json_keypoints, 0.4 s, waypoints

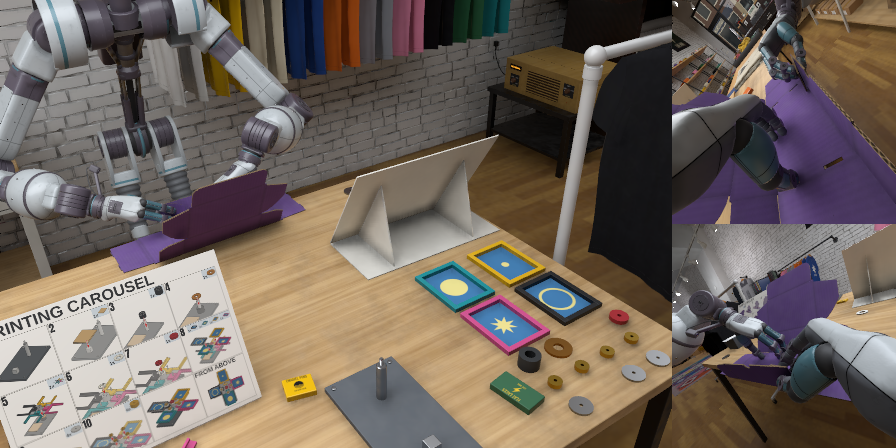R 548 -98 49, -3 86 -51, 95 18 25, 3, tips 20 46 150, 30 70 152, 6 68 151. L 652 52 23, 22 -3 -98, -7 100 -5, 69, tips 21 -13 153, 30 -102 154, 6 -102 154. Base. Camera 2092 -443 907, -74 42 -52, 52 85 -4
{"right": {"points": [551.3, -201.7, 109.7, 536.7, -100.3, 46.2, 558.3, -96.2, 51.9], "thumb": [20.2, 46.0, 150.5], "index": [29.9, 69.8, 152.3], "middle": [6.0, 68.4, 151.2]}, "left": {"points": [625.2, 55.7, 139.6, 648.3, 95.8, 20.4, 654.8, 7.6, 24.9], "thumb": [20.8, -13.0, 153.0], "index": [29.7, -102.4, 154.2], "middle": [5.9, -101.6, 154.3]}, "base": [0.0, 0.0, 0.000]}

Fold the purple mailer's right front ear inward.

{"right": {"points": [553.0, -197.5, 106.9, 539.1, -95.9, 43.8, 558.2, -92.2, 48.7], "thumb": [21.4, 47.2, 150.8], "index": [30.0, 67.8, 152.4], "middle": [6.0, 70.6, 152.7]}, "left": {"points": [626.4, 54.6, 124.9, 649.1, 94.5, 6.3, 655.4, 10.2, 9.3], "thumb": [24.9, -18.0, 153.0], "index": [30.8, -103.5, 155.3], "middle": [5.9, -101.7, 154.2]}, "base": [-0.1, 0.0, 0.000]}
